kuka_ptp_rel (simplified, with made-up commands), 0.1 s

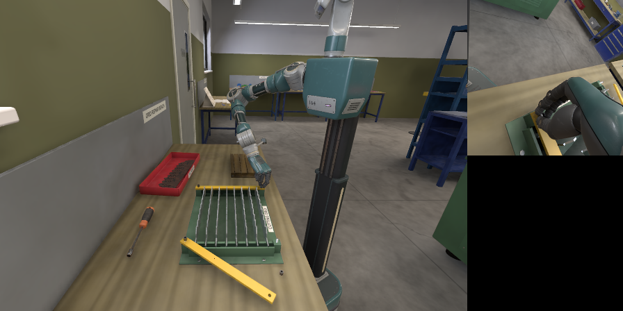R joints 49 60 -97 119 76 -37 -48, 282 -92 59, 1 -2 -100, -17 99 -2, 0, tips 15 39 124, 24 52 125, 5 54 125, -10 41 57, -22 41 51. Torso joints 878. Base. Camera 841 584 553, -47 -79 -38, -86 51 2

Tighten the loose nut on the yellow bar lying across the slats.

PTP_REL {A1 -4.67, A2 1.11, A3 3.21, A4 1.86, A5 -11.16, A6 1.26, A7 14.15}
GRIP(0.3)
